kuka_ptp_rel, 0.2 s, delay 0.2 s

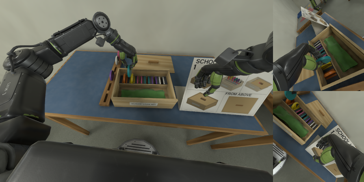R joints 98 69 -69 134 92 -94 53, 345 -231 226, -21 -6 -98, 95 20 -22, 34, tips 15 23 124, 21 71 125, 4 71 125, -13 72 122, -28 74 109. L joints 89 37 -77 84 112 -75 -41, 505 95 185, -2 0 -100, -5 100 0, 7, tips 15 -36 124, 25 -57 126, 7 -58 125, -10 -43 56, -22 -42 51. Torso joints 359. Base. Camera 95 8 518, 59 6 -81, 11 -99 0

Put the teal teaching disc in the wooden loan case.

R: PTP_REL {A1 0.03, A2 -0.01, A3 0.01, A4 0.04, A5 0.03, A6 -0.03, A7 0.05}
R: GRIP(33.7)
L: PTP_REL {A1 -0.79, A2 -6.45, A3 -0.57, A4 -4.77, A5 -2.50, A6 2.30, A7 1.69}
L: GRIP(0.0)
